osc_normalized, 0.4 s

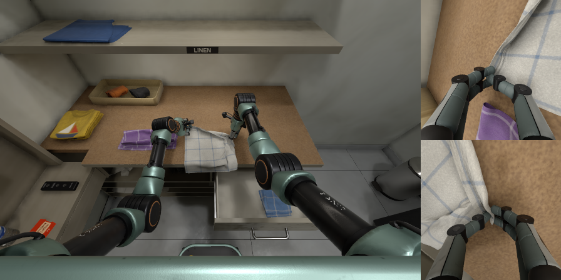R 653 -118 819, 5 8 -100, 87 -49 0, 1, tips 0 -9 147, 12 8 147, -12 11 148. L 705 116 832, 63 -29 -72, -77 -23 -59, 0, tips 0 0 142, 12 -1 145, -12 -2 144. Base. Head 0 52. Camera 128 0 1460, 62 0 -79, 0 -100 0

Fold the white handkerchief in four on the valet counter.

[0.000, 0.000, 0.000, 0.000, 0.000, 0.000, 0.99, 0.000, 0.003, -0.010, 0.000, -0.025, -0.003, 0.000, -0.042, -0.009, 0.002, 0.000, -0.001, 0.000, 0.000, 0.000, 1.00, 0.000, 0.000, 0.000, 0.000, 0.000, 0.000, 0.000, 0.000, 0.000, 0.000, 0.000, 0.000, 0.000, 0.000]
